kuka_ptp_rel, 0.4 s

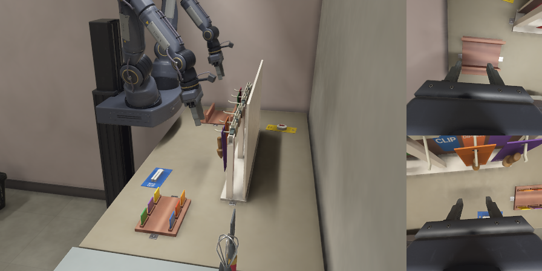R joints 5 8 -24 123 -14 28 -21, 367 -369 222, 25 0 -97, 1 -100 0, 54. L joints 12 3 0 136 -37 26 16, 337 280 221, 25 0 -97, 0 -100 0, 59. Torso joints 567. Base. Camera 655 -1624 717, -20 90 -40, 98 21 0

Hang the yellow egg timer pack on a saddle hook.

R: PTP_REL {A1 0.03, A2 -0.30, A3 -0.05, A4 0.24, A5 -0.08, A6 -0.04, A7 -0.06}
L: PTP_REL {A1 0.04, A2 -0.31, A3 -0.01, A4 0.26, A5 0.03, A6 -0.06, A7 -0.09}
SET_base({forward 24.4, left -1.0, turn_left 0.00})
